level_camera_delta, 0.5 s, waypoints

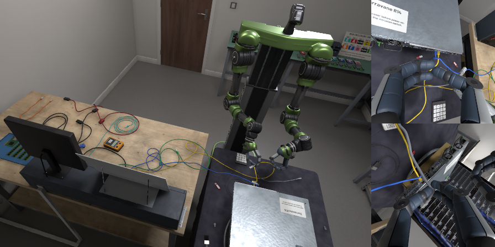R 544 1112 787, 30 46 -84, 71 -69 -12, 0, tips 0 -8 146, 12 4 147, -12 6 147. L 634 1069 732, -44 72 -53, -90 -35 28, 0, tips 0 6 130, 12 -6 131, -12 -6 131. Base. Camera 2107, 6 70 71, 100 -8 0

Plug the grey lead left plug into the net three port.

R459534535503443469500t500523487i500483490m500483491 L411548472529450517500t500492495i500507497m500507496 B500500500
